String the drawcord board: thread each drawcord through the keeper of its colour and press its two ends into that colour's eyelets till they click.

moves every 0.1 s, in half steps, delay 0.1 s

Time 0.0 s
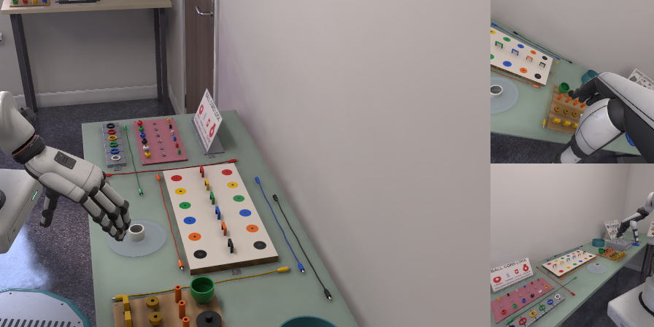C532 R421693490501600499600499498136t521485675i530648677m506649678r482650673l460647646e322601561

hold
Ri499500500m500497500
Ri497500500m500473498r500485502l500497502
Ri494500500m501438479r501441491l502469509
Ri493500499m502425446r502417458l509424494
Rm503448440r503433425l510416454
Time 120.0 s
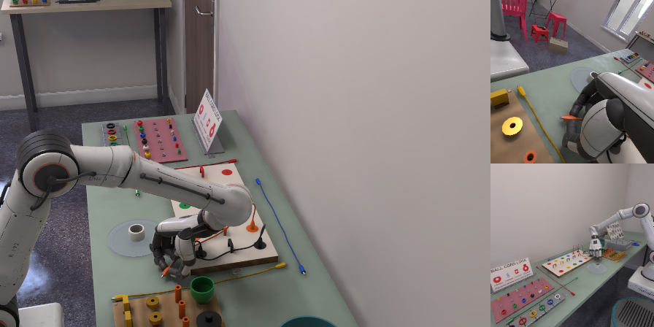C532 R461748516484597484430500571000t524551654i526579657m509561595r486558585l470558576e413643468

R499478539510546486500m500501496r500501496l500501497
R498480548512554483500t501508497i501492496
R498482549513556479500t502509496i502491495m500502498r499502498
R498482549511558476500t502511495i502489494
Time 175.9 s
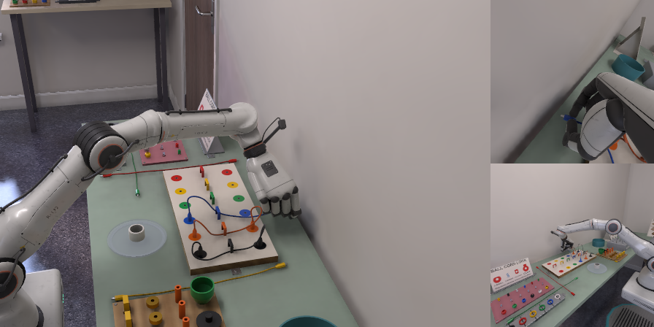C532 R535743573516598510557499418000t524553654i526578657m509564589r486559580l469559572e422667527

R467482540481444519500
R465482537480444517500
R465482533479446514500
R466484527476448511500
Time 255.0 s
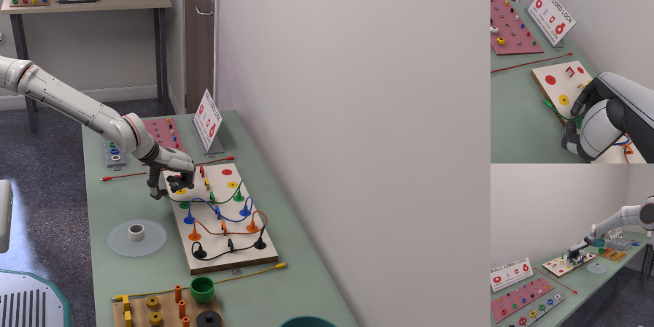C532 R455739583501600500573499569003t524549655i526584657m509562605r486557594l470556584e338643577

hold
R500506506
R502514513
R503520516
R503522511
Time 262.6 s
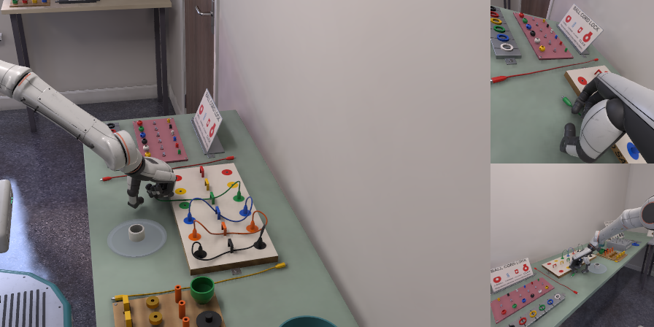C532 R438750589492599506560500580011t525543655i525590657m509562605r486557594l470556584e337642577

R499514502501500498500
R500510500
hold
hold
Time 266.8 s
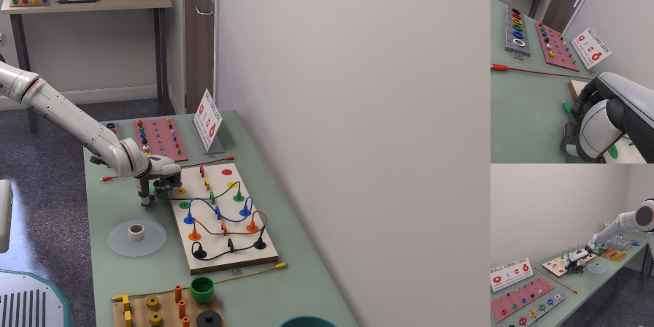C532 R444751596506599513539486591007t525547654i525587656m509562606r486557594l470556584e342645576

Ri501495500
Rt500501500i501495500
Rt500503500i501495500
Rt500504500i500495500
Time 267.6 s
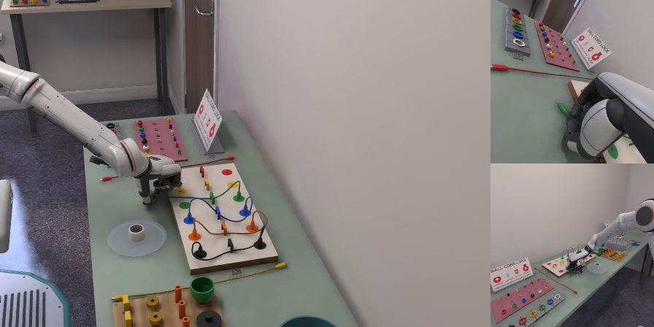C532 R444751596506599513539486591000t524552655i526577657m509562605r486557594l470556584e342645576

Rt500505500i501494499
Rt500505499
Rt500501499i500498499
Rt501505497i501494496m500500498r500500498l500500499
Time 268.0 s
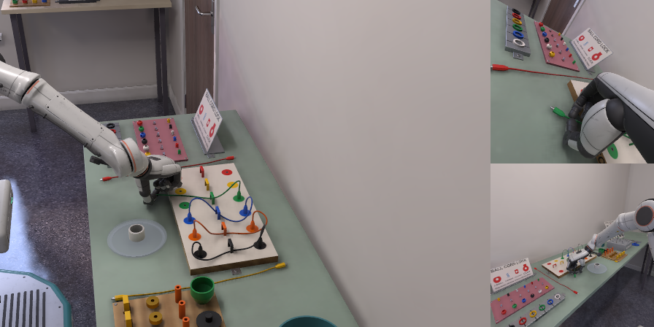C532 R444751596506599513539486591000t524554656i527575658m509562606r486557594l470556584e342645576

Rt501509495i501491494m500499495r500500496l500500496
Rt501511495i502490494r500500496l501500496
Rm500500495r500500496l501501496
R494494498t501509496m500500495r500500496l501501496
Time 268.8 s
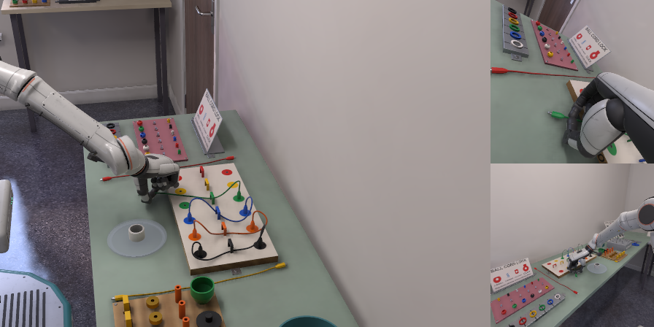C532 R442749595506599511545487588000t525556654i527572656m509562595r486557584l470558576e339644576

R490498493492528504500m500501496l500501497
R490498493492528504500r499502498l500501498
R490498493492528504500m500502498r499502498
R490496493494528505500m500502498l500501499
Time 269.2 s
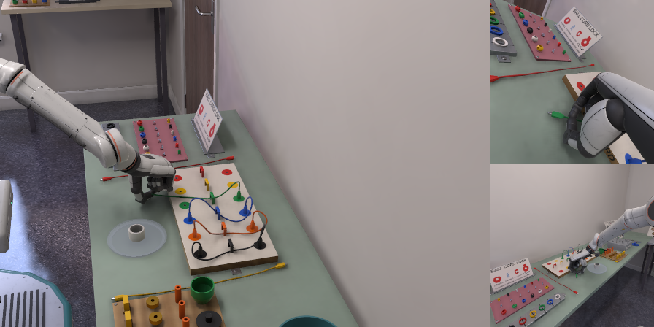C532 R440750592504600504565494575000t525556654i527572656m510563590r486559580l469559573e330640579

R490498493494528505500r500502499
R492502493495528503500
R492504493495526503500
R491508495496520501500
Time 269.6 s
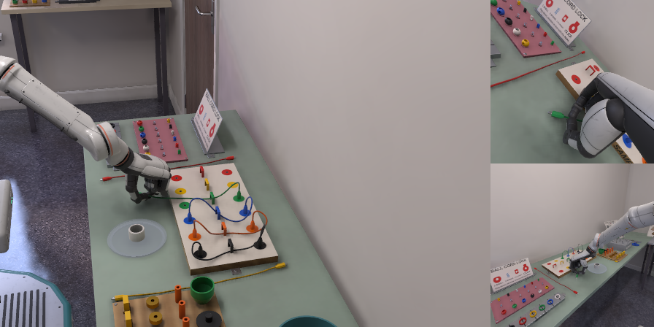C532 R438750591501600502579498561000t525556654i527572656m510564589r486561580l469560572e326638581

R493508496498514499500
R496504499500508500500
hold
hold
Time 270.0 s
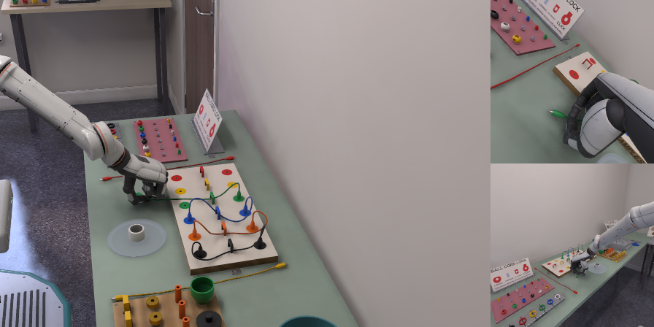C532 R437751590500600501584499554000t525556654i527572656m510564589r486561580l469560572e323637582

hold
hold
hold
R501498498
hold
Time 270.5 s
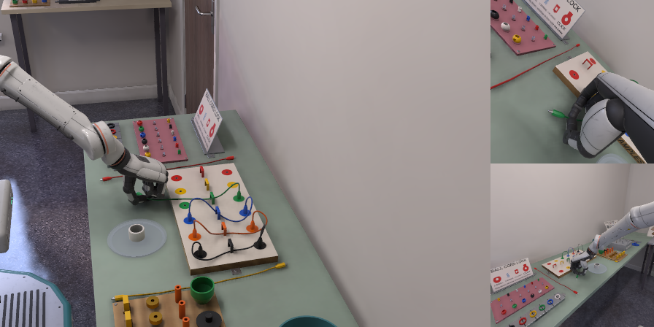C532 R437751590501600500584499554000t525556654i527572656m510564589r486561580l469560572e323637582

hold
hold
Rt501507497i501494496m500499501r500500501l501499501
Rt500499498i500503498m500497505r500498506l502497504
Rt500490500i498513500m499499509r500496512l501498507
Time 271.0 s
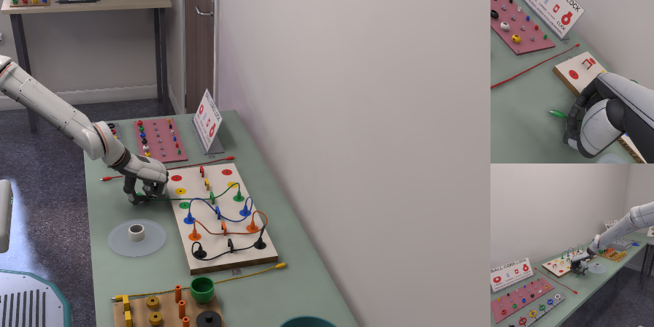C532 R438751590501600500584499554000t525556654i527572656m510564589r486561580l469560572e323637582

Rt500487501i498516501m499499509r500498507l501498507
Rt500489502i498514501l500499504
Rt500495500i499506500m500500503r500500503l500499502
Rt500499500i500501500m500500503l500500502
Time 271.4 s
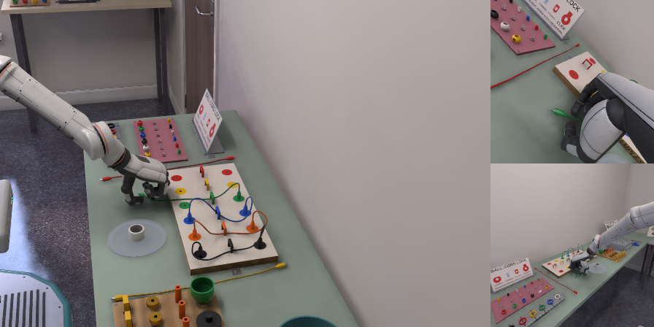C532 R438751590501600500584499554010t525544655i525589657m509562599r486558589l470556580e323637582

Rm500500503l500500502
R497500501502500501500m500500503r500500502l500500503
R494500505509500505500m500500503
R491500508515500511500m500500503l501500502
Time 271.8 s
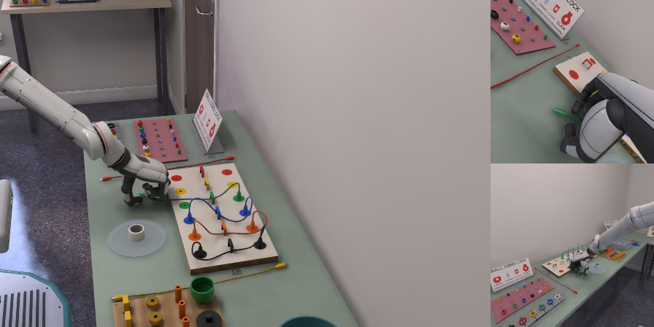C532 R437751590500600501584499554012t524543655i525590657m509562603r486557593l469556583e323637582

R489502509521498515500
R488504511524496516500
R488506511526492517500
R489506509522490515500
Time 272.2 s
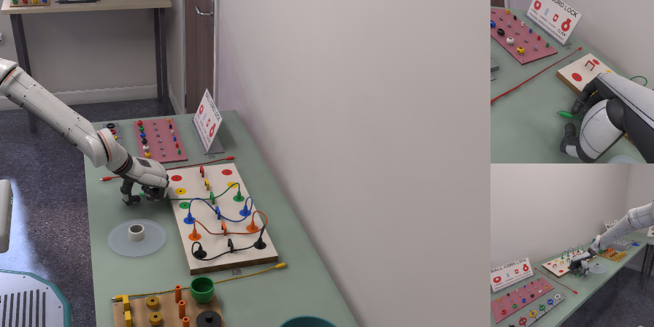C532 R434752594489598517583499556012t524543655i525590657m509562605r486557594l470556585e331640578

R491504508517490514500
R494502505512494508500
hold
hold
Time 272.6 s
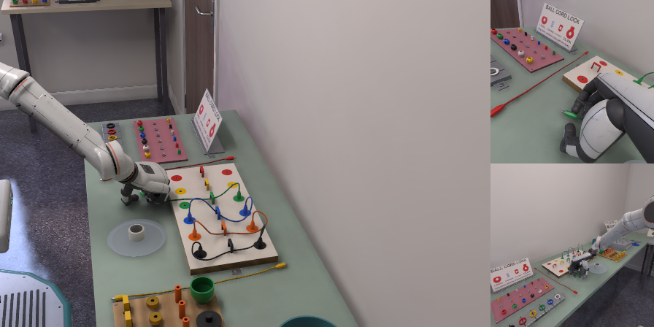C532 R433753595480594527579499561011t524544654i525590656m509562605r486557594l470556585e336642576

R497502501
hold
Rt500504500i500495500
hold
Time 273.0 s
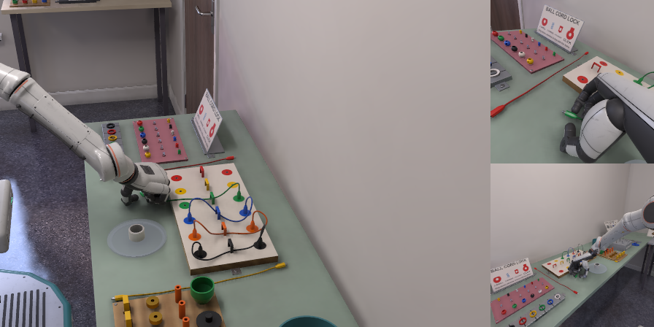C532 R433753595480594528579499561011t524544654i525590656m509562605r486557594l470556585e336642576

Rt500504500i500495500
Ri501495500
Rt500502500i501495500
Rt499503500i500495500
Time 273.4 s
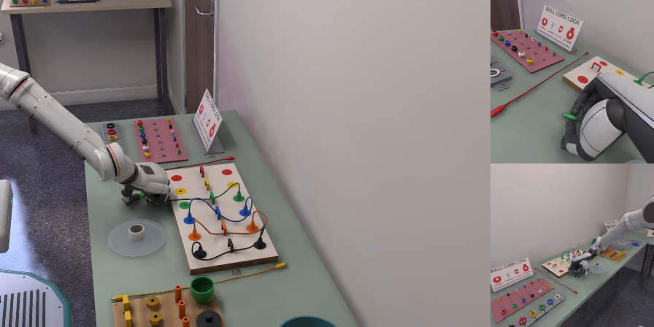C532 R433753596480594528579499561004t525548654i525584656m509562605r486557594l470556585e336642576

Rt499503500i500495500
Rt499503500i500495500
Rt500502499i500497498
Rt501508497i502492496m500500496r500500496l500500497
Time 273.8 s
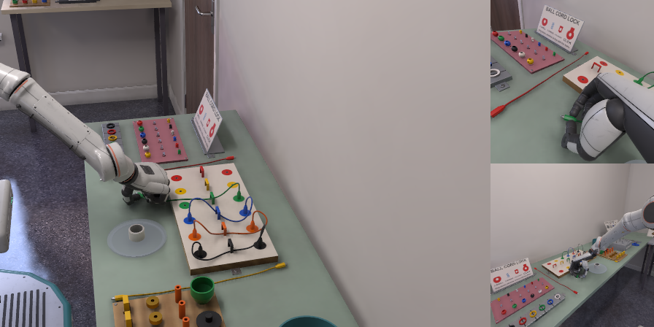C532 R433753596480594528579499561000t524550654i526580657m509561605r486557594l470556585e336642576

Rt502514494i503487493m500499495l501500496
Rt502515494i503486493m500500495r500500496
R497496501m500500495r500500496l501501496
R497488501m500500496r500500496
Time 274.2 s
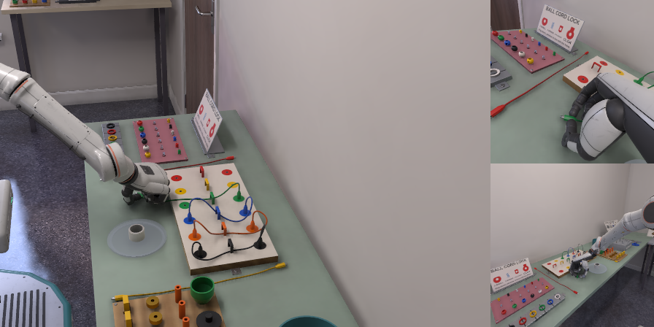C532 R433753596480594528579499561000t525552654i528578656m509561600r486557589l470556581e336642576

R501476498498500499500t502512494i501488493m500500496r500501496l500501497
R505466497495502496500t501507497i500492496m500500496r499501496l500501497
R514462494487506490500t501506497i500493496m500500496r499501496l500501497
R528462490472512481500t501506498i500493497m500500496r499501496l500501497
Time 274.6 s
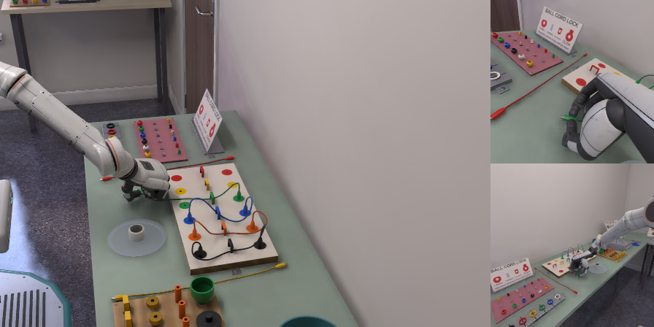C532 R434748595482595525580499560000t524551654i527579657m509561594r486558584l470558576e331640578

R538462485462516474500t501508497i501492496m500501497r500501497l500501497
R545464483457516470500t501510496i501491495m500502498r500502498
R543468484459516470500t501511495i502489494m500502498r500502498
R533478489467512477500t502512494i503488493
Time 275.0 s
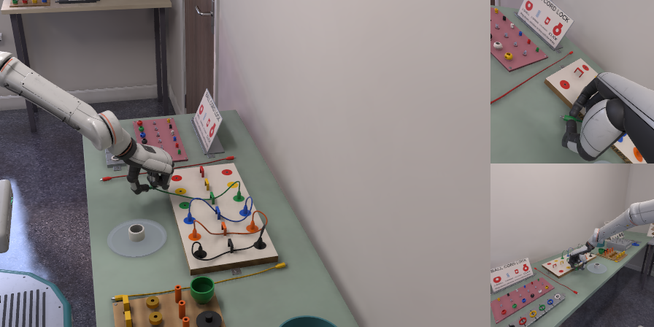C532 R444740590502600499587499550000t524551654i526579657m509563590r486559580l469559573e321637583

R524486491472508483500t502514494i503486493r499502499
R522490490474508483500t502514493i502486492
R521492492475506486500
R516494495479504487500
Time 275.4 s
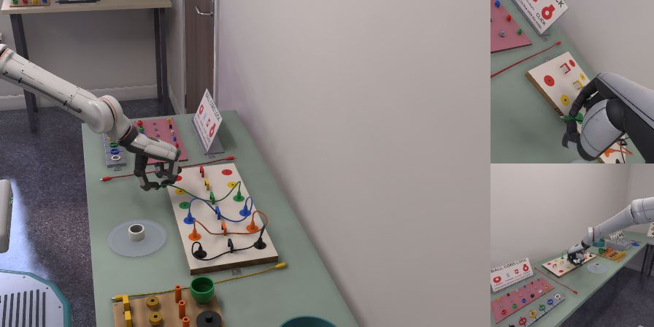C532 R449737587513597480590497544000t524552654i527578657m509564589r485561580l469559573e318636585

R514496494480504490500
R513498493482504490500
R514498496484502491500
R509498497487502494500
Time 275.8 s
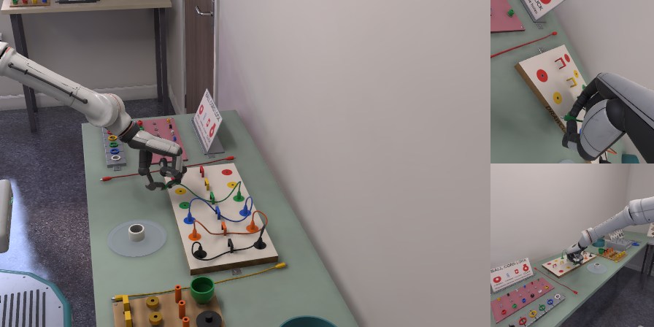C532 R454736585520591465591497542000t524552654i526578656m509564589r485561580l469559573e319636586

R505498497489502495500t502513494i503488493
R506498495491502495500t501509496i502491495r500500499l500501499
R505500497491502495500t501506498i501494497
R507500498491502495500
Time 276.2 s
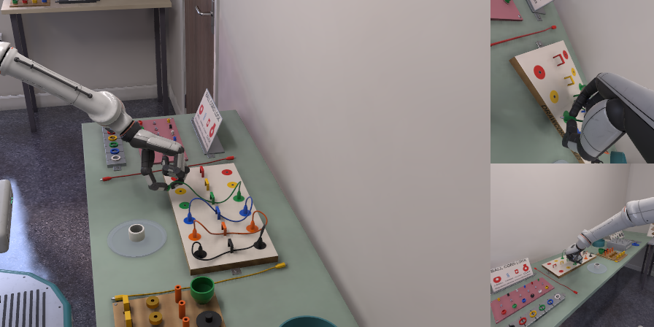C532 R456736584522588457591496540000t524551654i527578657m509564589r485561579l468560572e319636587

R505500497491502495500
R506498495491502495500
R508500496489502495500
R510500495485502493500
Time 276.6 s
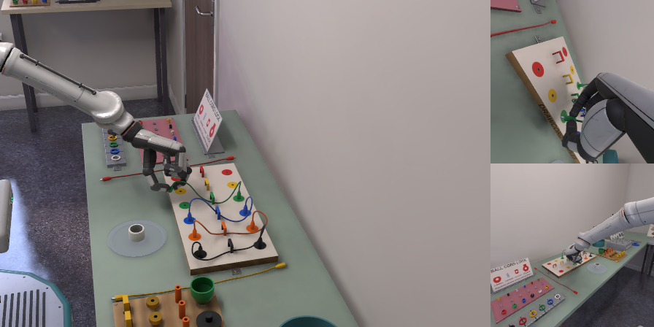C532 R457736583524584452592496539000t524551654i526579657m509564589r486561579l468560572e320636588

R513500493481502492500t501507497i502492496
R514500494482502490500i502493496
R516502495480504490500t501508497i501492496
R517502493476504490500t501509496i501490495l501499501
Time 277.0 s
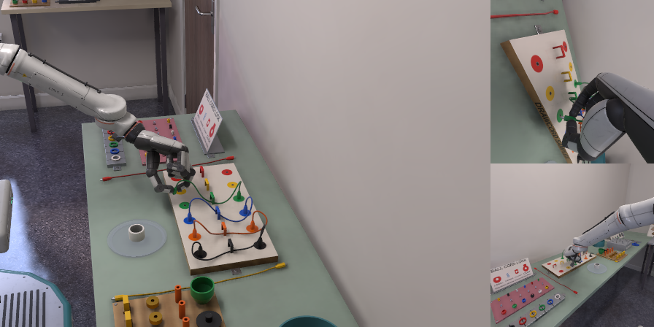C532 R461736581528575440593495538000t524551654i527579657m509564589r486561579l468560572e325638590

R519502493474504490500t501511495i501489494
R521502494474504488500t502512494i503488493
R516506497478502489500t502514493i503487492
R508510496487500494500i503486492
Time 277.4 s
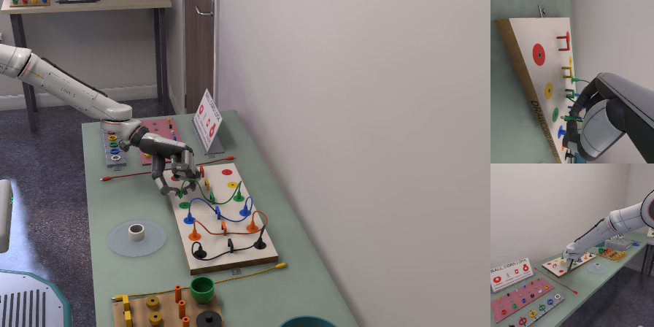C532 R465737580530563428593495535000t524551654i526578657m509564589r486561579l469559572e330639592

R503510499494500498500t502514494
Rt501510496i500490495
Rt501506498i500494497l500500499
hold
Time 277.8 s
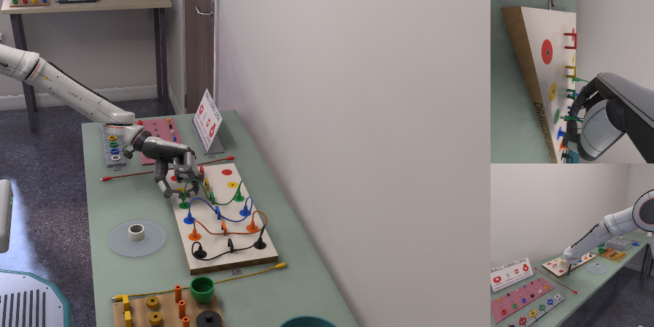C532 R467738579531558424594495535000t524552654i527578656m509564589r486561579l469559572e333641593

Rl501500500
hold
R497498497
hold
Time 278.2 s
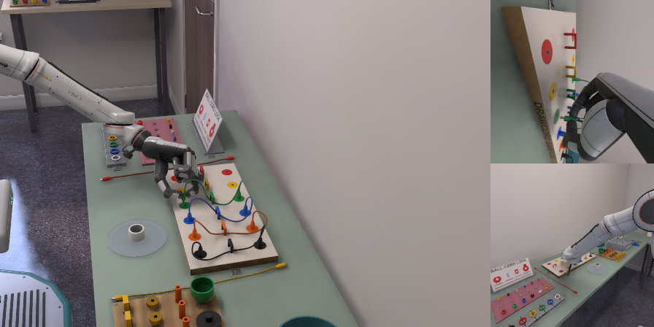C532 R467738579532557424593495535000t524551654i527578657m509564589r486561579l469559572e333641593

R497498497
hold
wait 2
R500502500
R500504500
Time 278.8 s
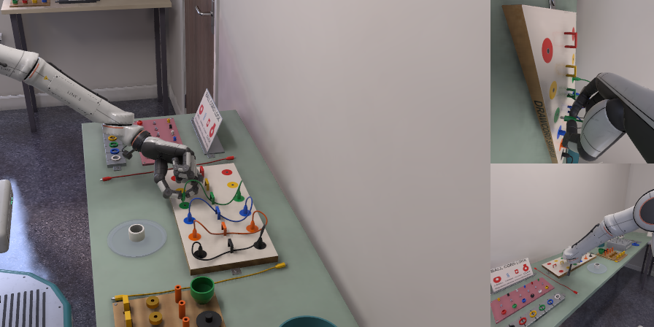C532 R466738579532557424593495535000t524551654i527578657m509564589r486561579l469559572e333641593

R499506502
R502508501
R503506499
R504504495
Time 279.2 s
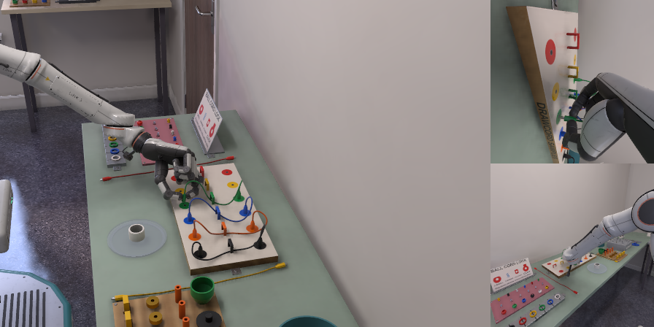C532 R467740579531557424594495535000t524551654i527578657m509564589r486561579l469559572e334641594

R504502495501500498500
R504502495
R502502494
R502502494
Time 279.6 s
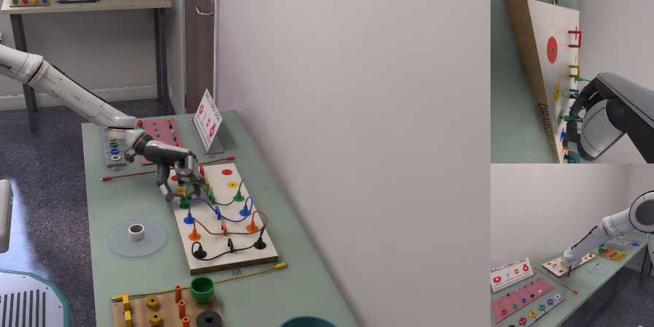C532 R468741578532557425594494535000t524551654i527578657m509564589r486561579l469559572e335642594

R501502498
R497500501t502507497i501493496
R494500505t502509496i501491495
R492500504t502510496i501490495
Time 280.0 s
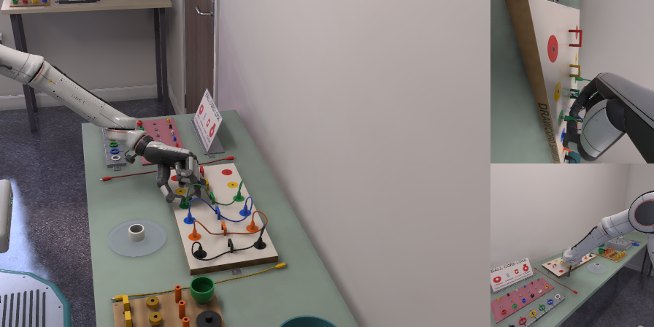C532 R468741578532558425594494535000t523551654i527578656m509564589r486561579l469559572e336642594

R491500503t503512495i502489494
R491500503t503513494i503488493
R492500504t503514493i503486492
R495502503i502485492
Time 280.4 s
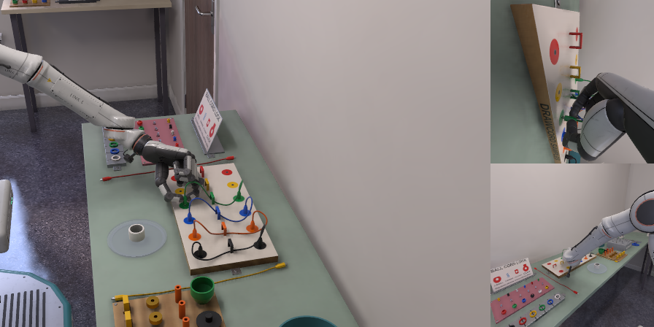C532 R467741579532557425593494535000t524552654i528578656m509564589r486561579l469559572e335642594

Rt502514493
hold
hold
R496502499t504521489i503479487m500500501r500500501l501500501
R497506497t504525486i504475484
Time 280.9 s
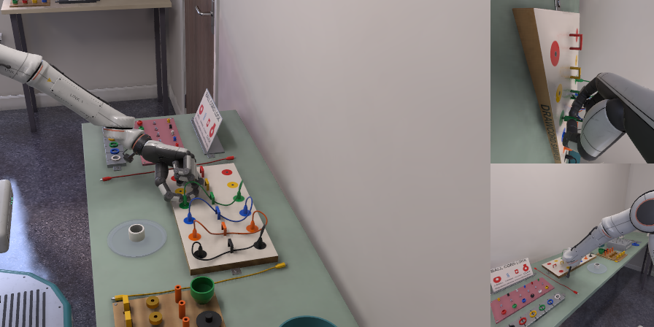C532 R467741579532557425594494535000t524552654i527578656m509564589r486561579l469559572e335642594

R497510497
R497512497t505525486m500500499r500500499
R495516494
R494520494
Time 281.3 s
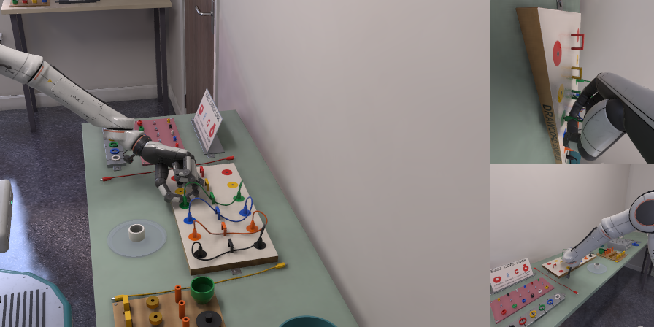C532 R467742579532557425593494535000t523553654i526578656m509564589r486561580l469559573e335642594

R494522494
R494520494
R491520495
R490522497
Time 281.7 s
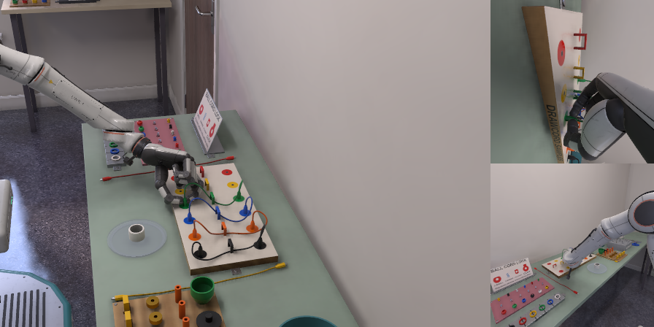C532 R467744579533557425593493535000t522553653i526578656m509564589r486561580l469559573e336642594

R490522499
hold
R490520497
R491520495
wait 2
R495508496499500502500t506522488i505477485m500500502r500500501
R498498499500500500500t505510495i502490493m500499507r500497504l501498505
R498496499t503495500i499505498m500499508r500499507l502497510
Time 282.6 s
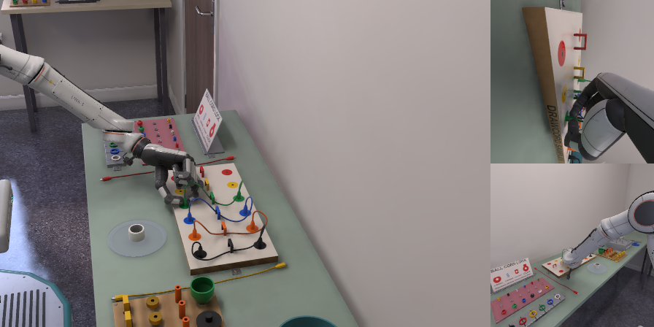C532 R467744579532558425594493535000t522553654i526579657m509563590r486561580l469559573e336642594

R498496499t503490502i499511500m500499508r500498507l501498506
Rt502489502i499512501
Rt500493501i499507501m500500503r500500503l500500503
Rt500499499m500500503r500500503l500500502
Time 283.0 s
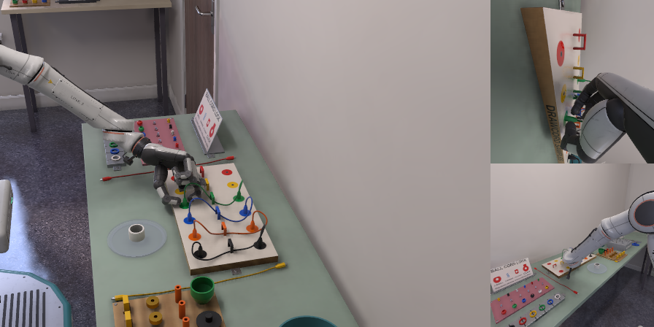C532 R467743579532558425593493535012t525543655i525590656m509562599r486558588l470556580e336642594

Ri500499500m500500506r500500503l500500503
Rt500501500m500500503r500500503
Rm500500503r500500502l501499502
R498498499r500499502
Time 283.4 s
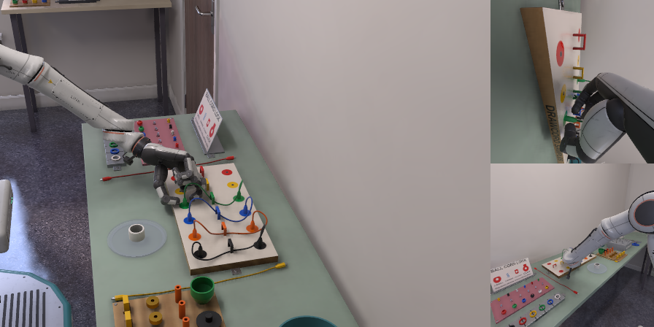C532 R467743579532557425593493535011t525543654i525590656m509562604r486558592l469556584e336642594

R496490505
R495480511
R492466519
R489452522
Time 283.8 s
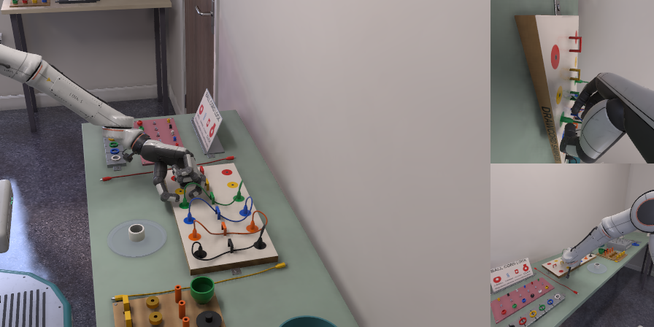C532 R466740582533557425593493535011t525543655i525590656m509562605r486557594l470555585e333641594

R493430517
R495412509
R497404503508500502500
R498404499515500505500
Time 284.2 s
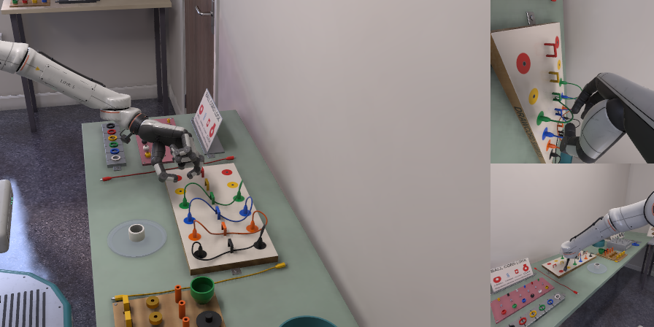C532 R465722585532559426593493535011t525543655i525590656m509562605r486557594l470555585e324638592

R499422496520500508500
R499452496522498509500
R501476498515498505500
hold
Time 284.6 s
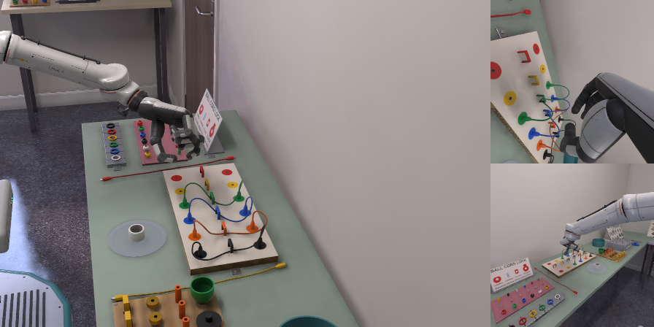C532 R465711585530570436593493535011t525543655i525590656m509562605r486557594l470555585e318636590

hold
hold
hold
B501499500
B504494500
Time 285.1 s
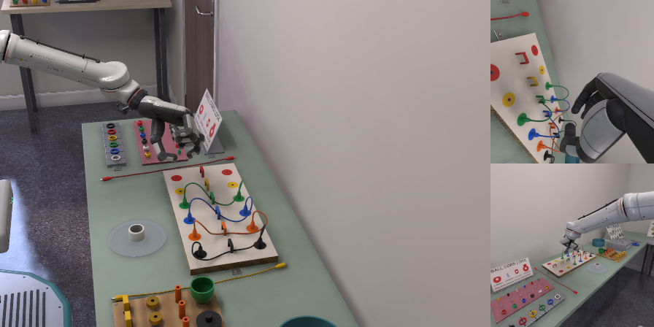C532 R465711585530570436593492535011t525543655i525590656m509562605r486557594l470555585e319636590

B509485500
B515475500
B521465500
B525457500
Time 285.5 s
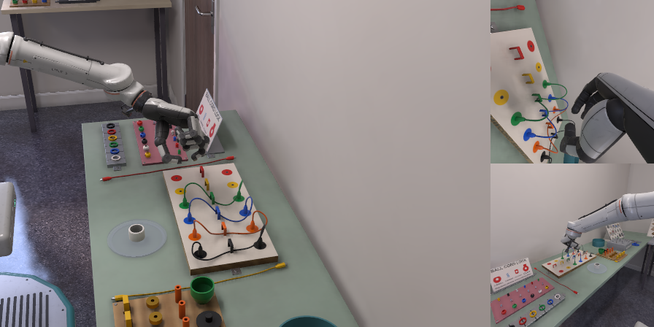C532 R471710579530570435593492535011t525543655i525590656m509562605r486557594l470555585e327636582

B529451499
B531447499
B532445500
B531447500
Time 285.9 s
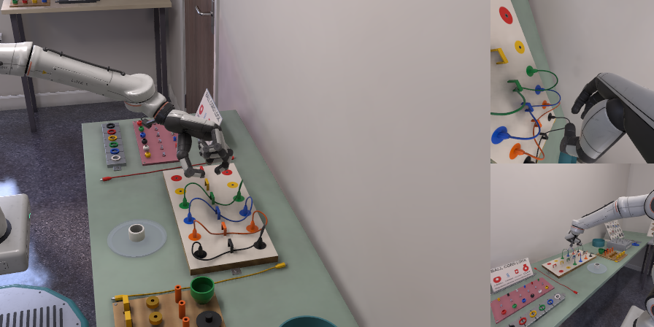C532 R490711561530570436593492535011t525543655i525590656m509562605r486557594l470555585e347636563

B529450499
B527454499
B523462500
B518470500
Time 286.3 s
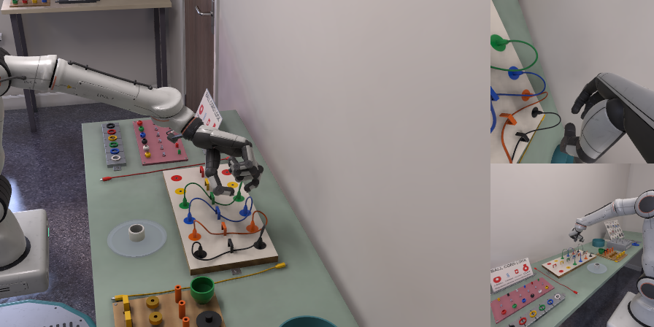C532 R509711543530571436593493535011t525543655i525590656m509562605r486557594l470555585e364636547

B512480500
B505491500
hold
hold
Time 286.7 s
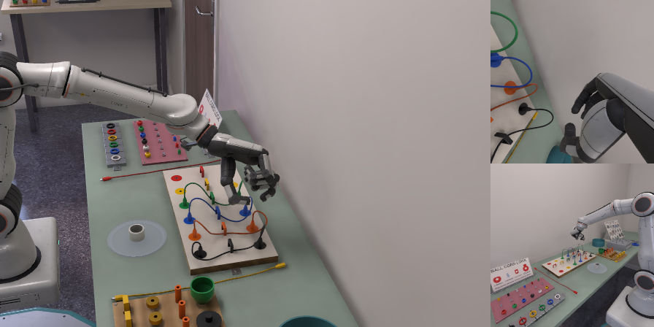C532 R515711537529571436593493535011t525543655i525590656m509562605r486557594l470555585e368636543

hold
hold
hold
hold
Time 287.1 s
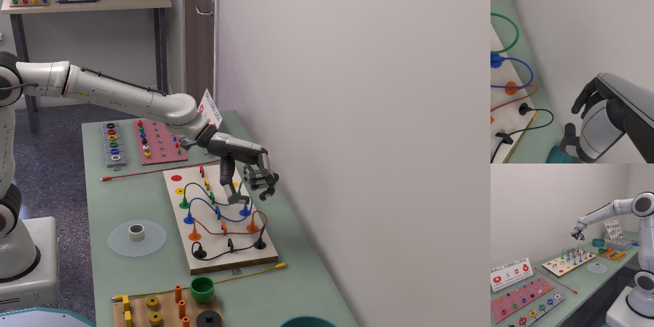C532 R514711538530570436593493535011t525543655i525590656m509562605r486557594l470555585e368636543

R504498495506510502500
R510498488511522504500t500503499i500496499m500500499r500500499l500500499
R515498484519536506500t500502500i500498500m499500500r500500501
R519498479525546508500t500504499i500496499m500500499r500500499
